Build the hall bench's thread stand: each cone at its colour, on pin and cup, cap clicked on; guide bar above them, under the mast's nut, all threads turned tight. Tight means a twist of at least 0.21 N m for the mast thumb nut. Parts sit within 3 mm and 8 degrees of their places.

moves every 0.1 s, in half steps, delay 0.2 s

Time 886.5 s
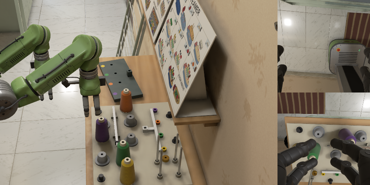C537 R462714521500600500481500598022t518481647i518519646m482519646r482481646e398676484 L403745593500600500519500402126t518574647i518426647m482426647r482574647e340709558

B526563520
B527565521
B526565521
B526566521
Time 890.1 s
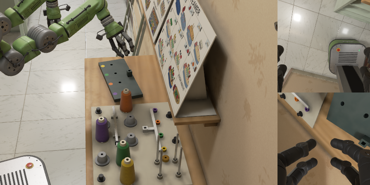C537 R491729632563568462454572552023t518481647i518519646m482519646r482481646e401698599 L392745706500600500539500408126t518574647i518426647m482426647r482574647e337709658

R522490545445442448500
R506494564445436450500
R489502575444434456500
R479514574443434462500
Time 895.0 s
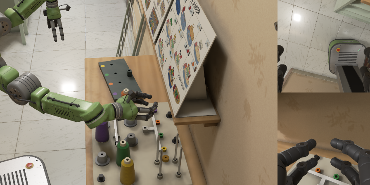C537 R514725530578528556554518417023t518481647i518519646m482519646r482481646e398709533 L392745705500600500539500408126t518574647i518426647m482426647r482574647e337709658

R511486389484506501500
R509486388486508502500
R510486391486508502500
R509490397486508502500
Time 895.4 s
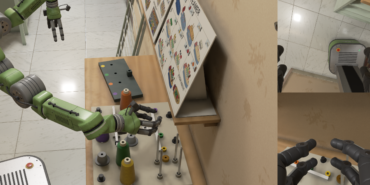C537 R517723506579534550550509414023t518481647i518519646m482519646r482481646e405702522 L392745705500600500539500408126t518574647i518426647m482426647r482574647e337709658

R510502418486506502500e524478456
R509514442488506501500
R509526469491504500500
R507528486
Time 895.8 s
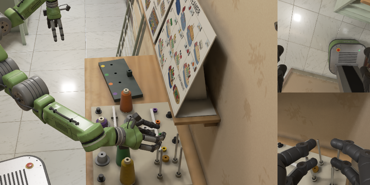C537 R519724488581539544547502412023t518481647i518519646m482519646r482481646e410697512 L392745705500600500539500408126t518574647i518426647m482426647r482574647e337709658

R504522497
hold
hold
hold
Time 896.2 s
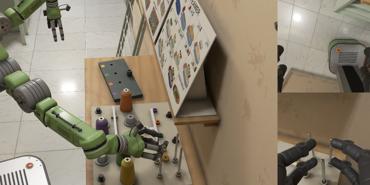C537 R521729486581540543547500411023t518481647i518519646m482519646r482481646e412697510 L392745705500600500539500408126t518574647i518426647m482426647r482574647e337709658

hold
hold
R496496504
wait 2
R496498503
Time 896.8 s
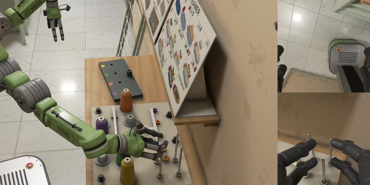C537 R520728487581540542546500411023t518481647i518519646m482519646r482481646e411698511 L392745705500600500539500408126t518574647i518426647m482426647r482574647e337709658

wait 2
R502508505
R506520510
R508530511499502502500
R509530509
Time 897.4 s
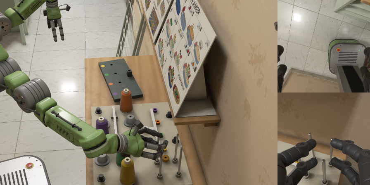C537 R521730487581540543547500411023t518481647i518519646m482519646r482481646e412698511 L392745705500600500539500408126t518574647i518426647m482426647r482574647e337709658

R507528508
R506522505
R503512504
R499502502
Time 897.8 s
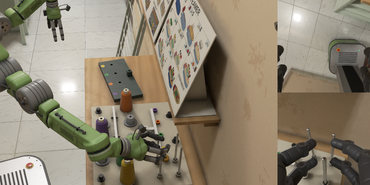C537 R523736489581541542546500411023t518481647i518519646m482519646r482481646e413700512 L392745705500600500539500408126t518574647i518426647m482426647r482574647e337709658

hold
Rt500502500i500499500m500499500r500501500
Rt500505500i500495500m500495500r500505500
Rt500505500
Rt500505500i500495500m500495500r500505500
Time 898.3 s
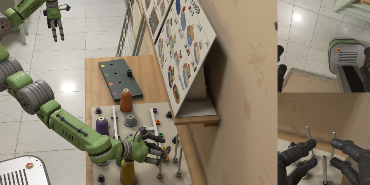C537 R523738489581541542546500411021t518482647i518519646m482519646r482481647e414700512 L392745705500600500539500408126t518574647i518426647m482426647r482574647e337709658

Rt500505500i500495500m500495500r500505500
Rt500505500i500495500m500495500r500505500
Rt500505500i500495500m500495500r500505500
Rt500505500i500495500m500495500r500505500
